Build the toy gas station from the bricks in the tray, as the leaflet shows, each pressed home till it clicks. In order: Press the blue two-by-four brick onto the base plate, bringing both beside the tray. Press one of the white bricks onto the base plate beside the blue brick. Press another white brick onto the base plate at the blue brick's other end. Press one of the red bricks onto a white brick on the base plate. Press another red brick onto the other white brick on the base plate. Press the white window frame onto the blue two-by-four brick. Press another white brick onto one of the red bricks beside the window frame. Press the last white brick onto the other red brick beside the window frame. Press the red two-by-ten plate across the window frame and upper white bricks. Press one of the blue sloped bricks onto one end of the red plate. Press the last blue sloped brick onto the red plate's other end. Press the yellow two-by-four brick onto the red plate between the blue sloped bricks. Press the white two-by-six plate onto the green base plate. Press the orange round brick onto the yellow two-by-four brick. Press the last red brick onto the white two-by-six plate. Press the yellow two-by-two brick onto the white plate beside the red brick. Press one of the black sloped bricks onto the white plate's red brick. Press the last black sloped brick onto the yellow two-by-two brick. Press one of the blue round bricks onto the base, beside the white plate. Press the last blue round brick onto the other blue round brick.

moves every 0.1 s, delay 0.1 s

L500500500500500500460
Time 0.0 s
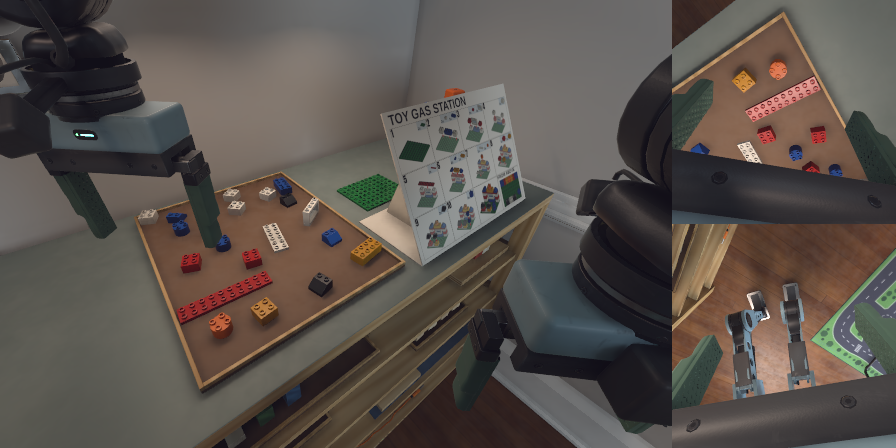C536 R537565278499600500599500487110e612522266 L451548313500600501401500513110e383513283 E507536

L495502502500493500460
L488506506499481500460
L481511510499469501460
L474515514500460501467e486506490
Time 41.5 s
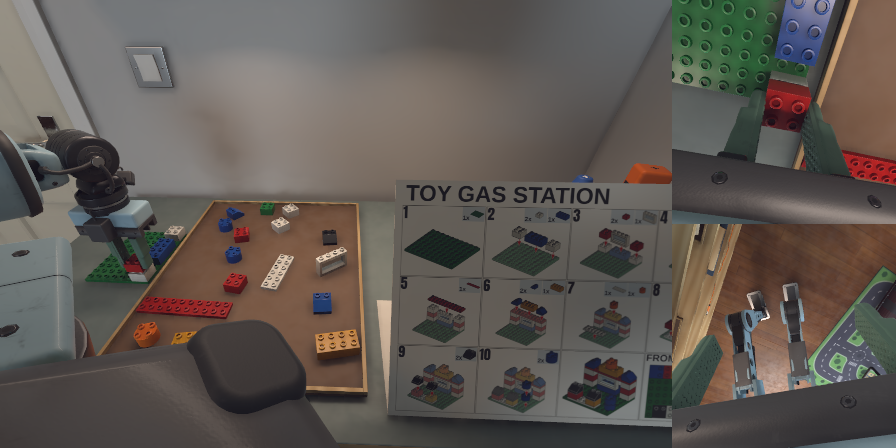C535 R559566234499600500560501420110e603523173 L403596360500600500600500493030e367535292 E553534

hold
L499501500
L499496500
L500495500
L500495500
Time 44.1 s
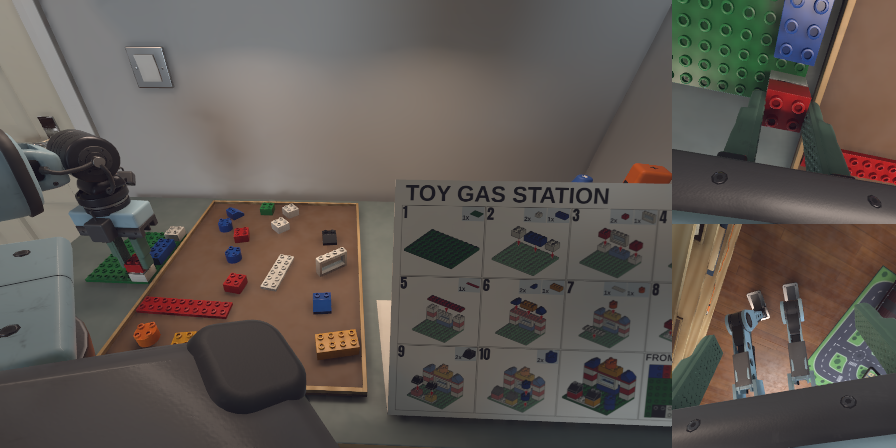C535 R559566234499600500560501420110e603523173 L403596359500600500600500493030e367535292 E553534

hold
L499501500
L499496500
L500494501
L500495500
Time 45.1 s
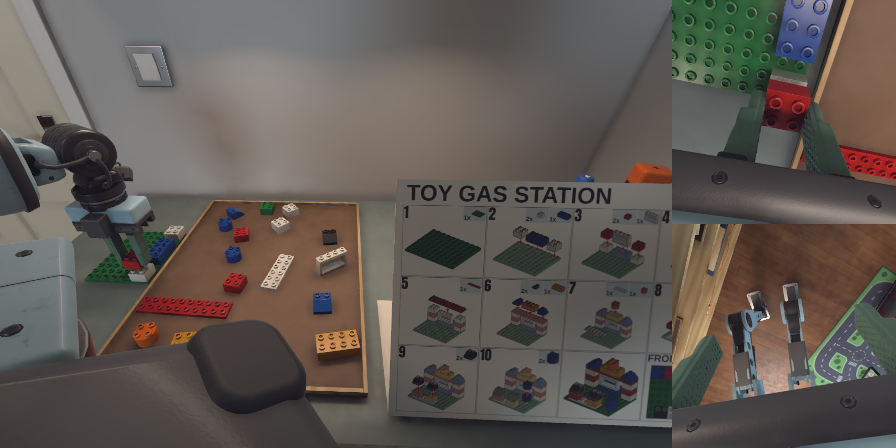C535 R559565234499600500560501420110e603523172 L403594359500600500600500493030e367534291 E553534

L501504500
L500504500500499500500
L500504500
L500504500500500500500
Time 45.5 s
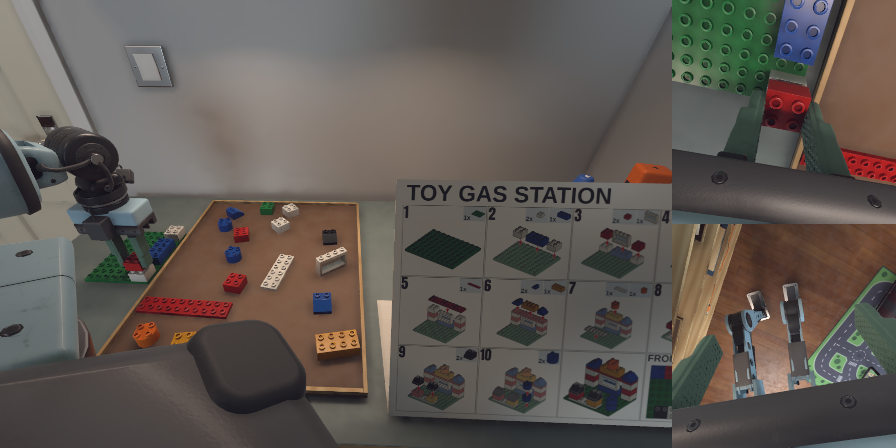C535 R559565234499600500560501420110e603523172 L403596359500600500600500494030e367534291 E553534

L500503500
L500502502
L501503503
L501503501
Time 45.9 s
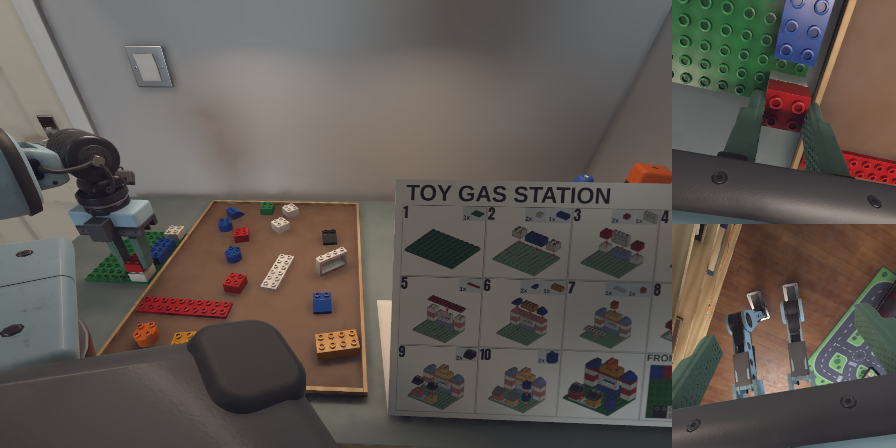C535 R559565234499600500560501420110e603523173 L403596360500600500600500494030e368534292 E553534

L502504498
L500505497
L497507498
L498511499e499506500
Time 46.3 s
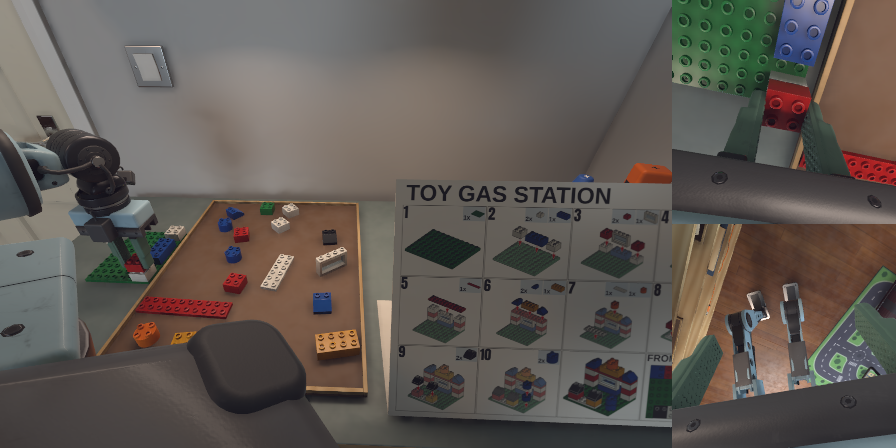C535 R559566234499600500560501420110e603523173 L403596360500600501600500494030e367534291 E553534

L499514500
L499511500
L499508500
L499507500
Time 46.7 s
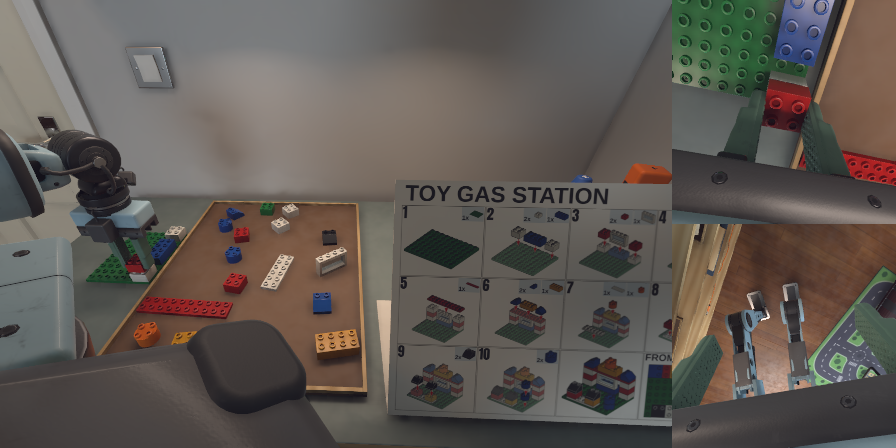C535 R559566234499600500560501420110e603523173 L404596360500600501600500494030e367535292 E553534

hold
hold
L499501500
L499496500
L499494500
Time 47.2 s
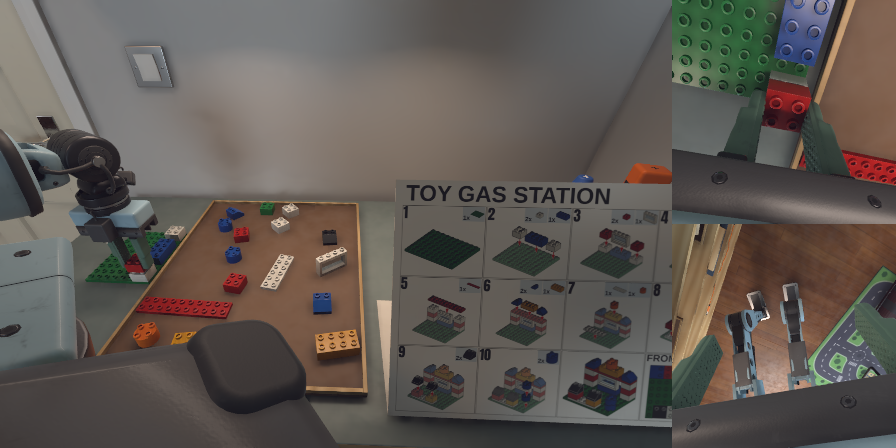C535 R559566234499600500560500420110e603523172 L404596359500600500600500494030e367535291 E553534

L500495500
hold
hold
L500500500
hold
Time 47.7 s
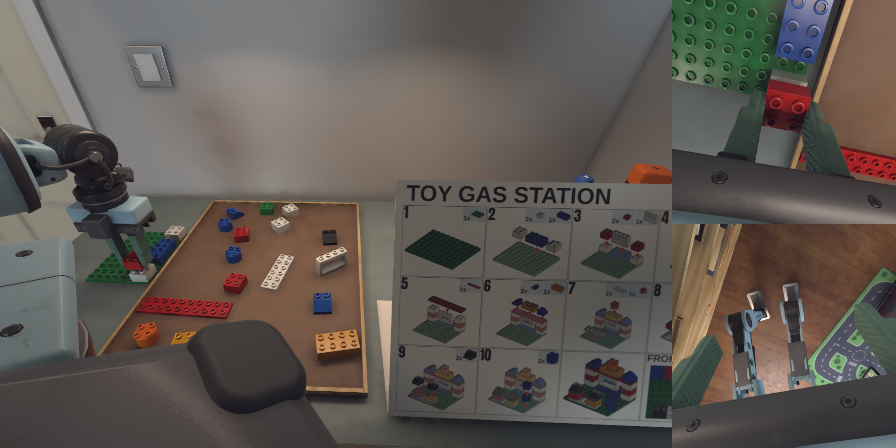C535 R559566234499600500560501420110e603523172 L403594359500600500600500494030e367534291 E553534

hold
L501502499
L501504498
L500505499
L500504500
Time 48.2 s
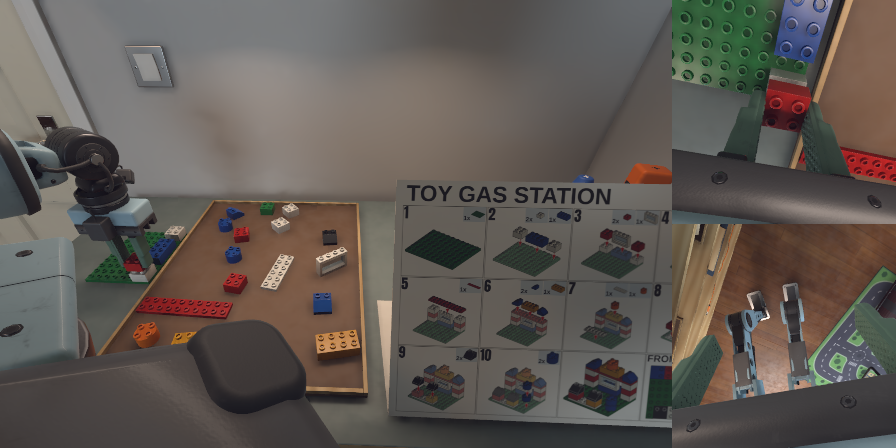C535 R559566234499600500560501420110e603523172 L404596359500600500600500494030e367534291 E553534

L500503500
L500503500
L500502501
L501502502
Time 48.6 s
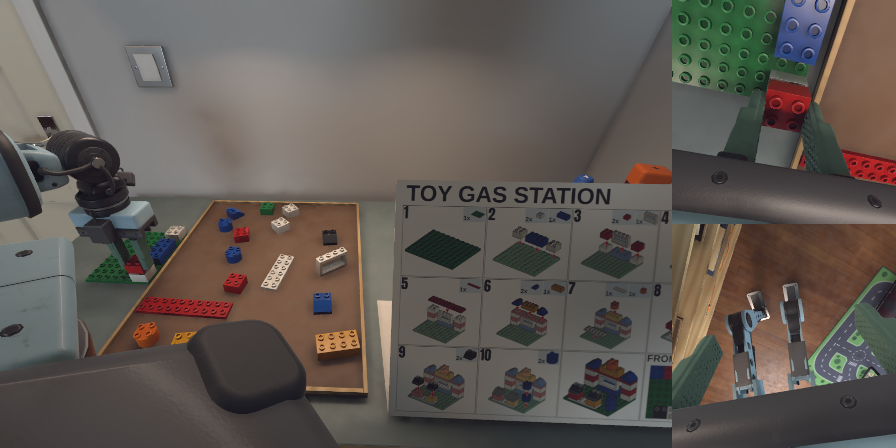C535 R559566234499600500560501420110e603523172 L404597359500600501600500494030e367535291 E553534

L501503501
L502504498
L500505497e499505498
L497506498
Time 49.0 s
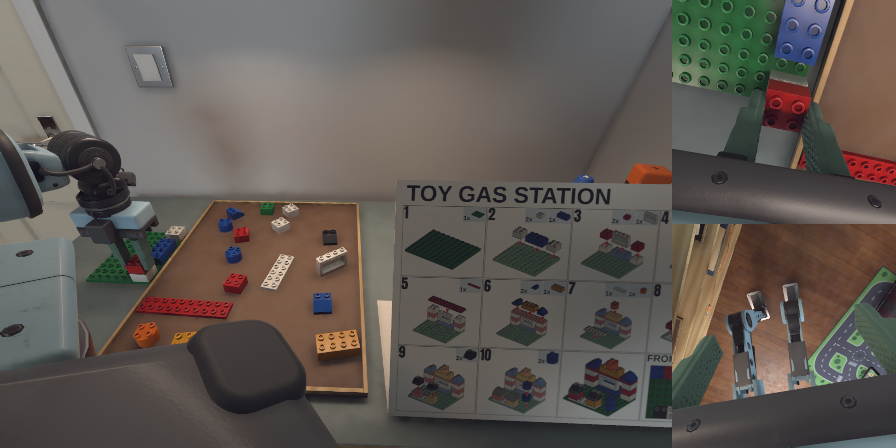C535 R559566234499600500560501420110e603523172 L404597359500600501600500494030e367535291 E553534

L497510500
L499511501
L500508501
L500504501
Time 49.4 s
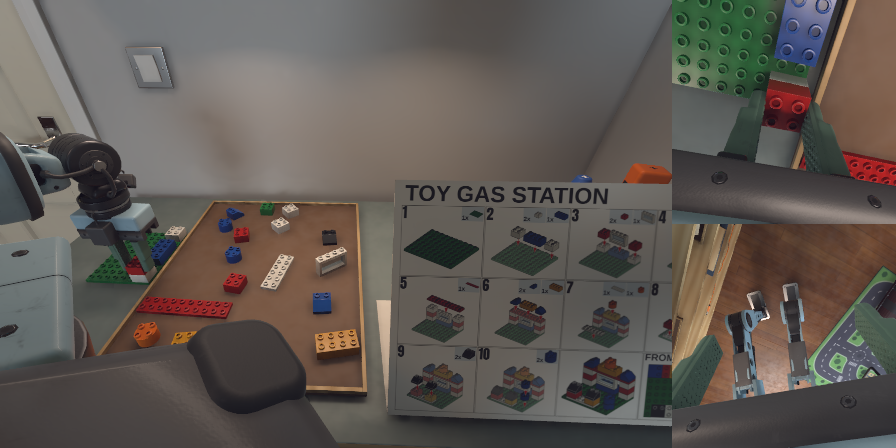C535 R559566235499600500560501420110e603523173 L404597359500600501600500494030e367536292 E553534

hold
hold
hold
L500500500
hold
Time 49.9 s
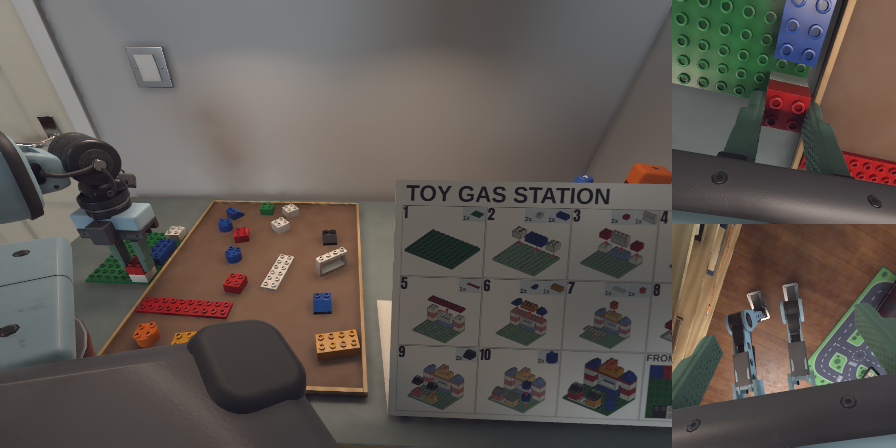C535 R559566234499600500560501420110e603523172 L404597359500600500600500494030e367535291 E553534

hold
hold
L500500500500500500510
hold
hold
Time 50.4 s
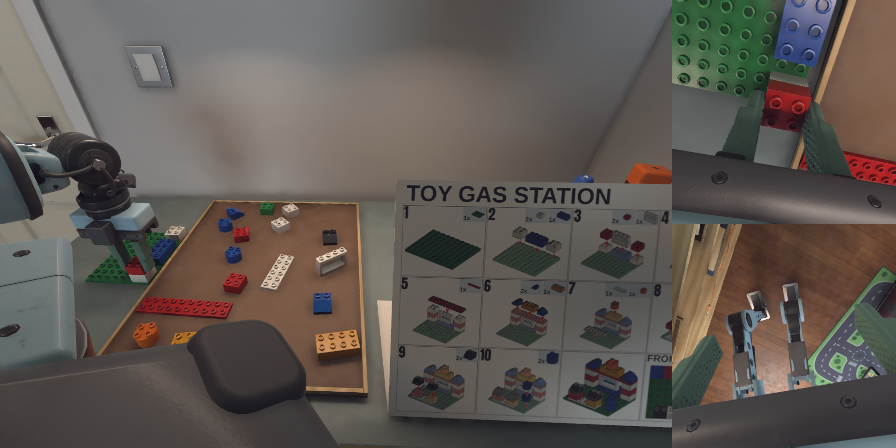C535 R559566234499600500560501420110e603523172 L404597359500600500600500494040e367535291 E553534

hold
L500496500
L500486501500501500500
L504474500500503500505
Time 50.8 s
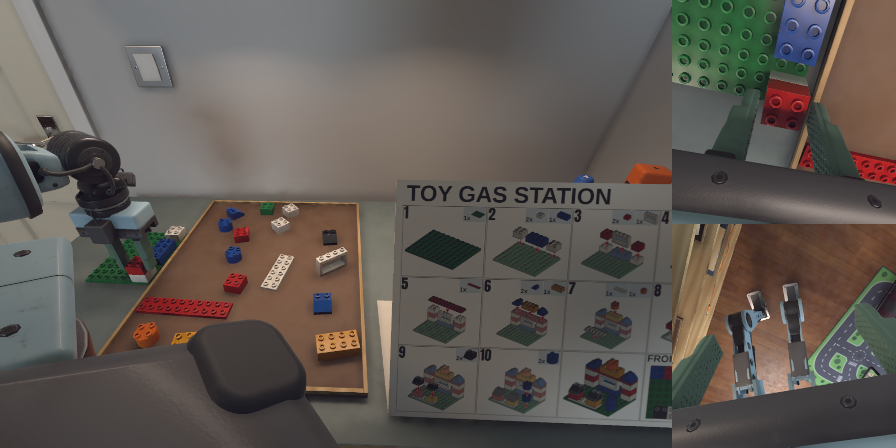C535 R559566234499600500560501420110e603523172 L404595359500600500600500493040e367534291 E553534

L514464498500504500500e502494504
L527466495499504500500e504495511
L543482493499505500500e506497520
L554500491500505500500e508499526
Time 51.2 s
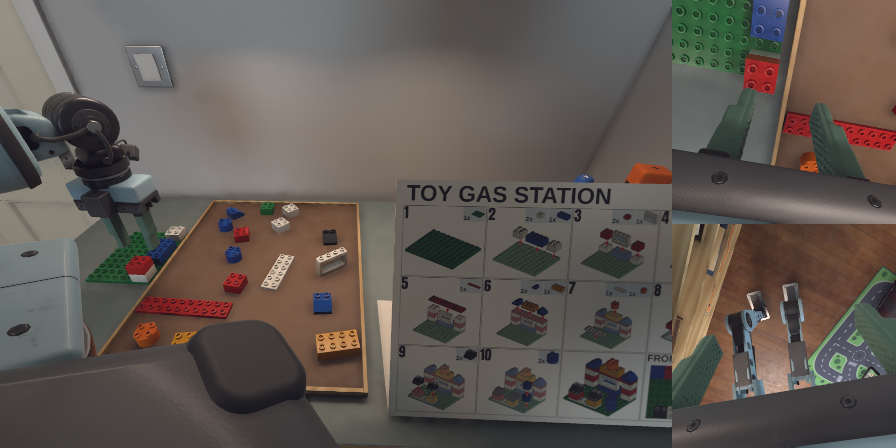C535 R559566234499600500560500420110e603523172 L415582357500600500599500487045e369532296 E553534

L558512491500505500500e511503533
L556516490500505500500
L553517491500504500500
L548516491500504500500
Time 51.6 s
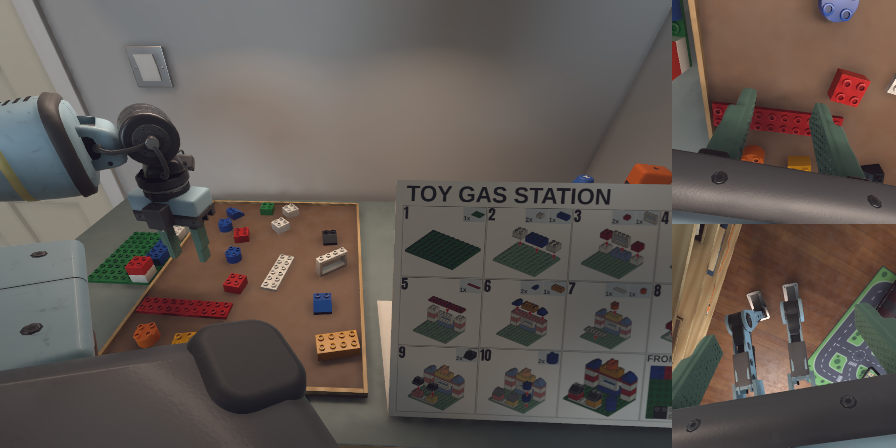C535 R559566234499600500560500420110e603523172 L439588353499600500598501480045e375533310 E553534

L539513493500503499500
L527508495500502499500
L513503498
hold
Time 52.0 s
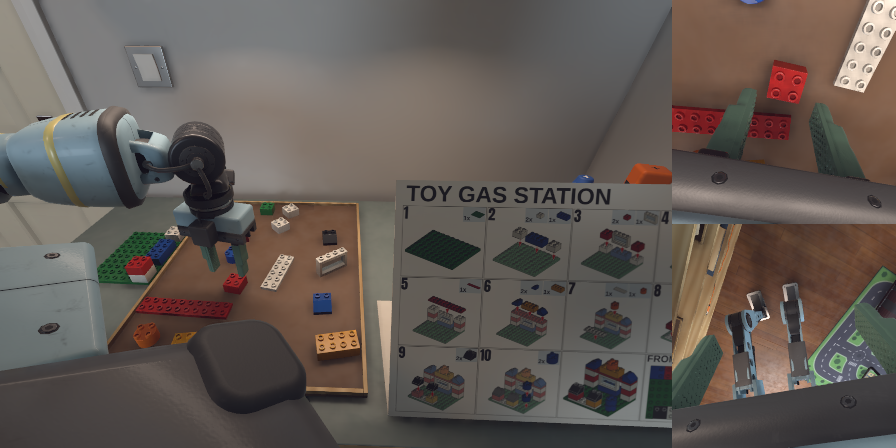C535 R559566234499600500560500420110e603523172 L451592350500600500597500477045e380535320 E553534

L500500500
hold
L499504501
L498513503
L498520503e502503502
